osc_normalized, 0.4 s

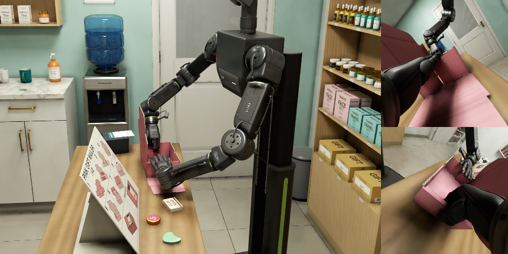R 371 -208 42, 0 -5 -100, 10 99 -5, 10, tips 13 25 104, 17 48 104, 3 48 102, -9 35 42, -19 35 43. L 383 1 12, -17 -59 -79, 0 80 -60, 23, tips 39 -89 62, 23 -121 81, 4 -129 86, -15 -122 82, -33 -103 72. Base. Camera 802 1561 768, -30 -90 -32, -95 31 1

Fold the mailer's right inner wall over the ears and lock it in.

[0.009, 0.015, 0.085, 0.134, -0.007, 0.000, 1.00, 0.008, 0.096, -0.025, 0.003, -0.018, -0.002, 0.004, -0.016, -0.001, 0.001, 0.001, 0.005, 0.003, -0.002, -0.001, 0.001, -0.005, 0.000, 0.000, 0.000, 0.000, 0.23, 0.000, 0.000, 0.000, 0.000, 0.000, 0.000, 0.000, 0.000, 0.000, 0.000, 0.000, 0.000, -0.006, -0.005, -0.003, 0.000, -0.001, -0.001]
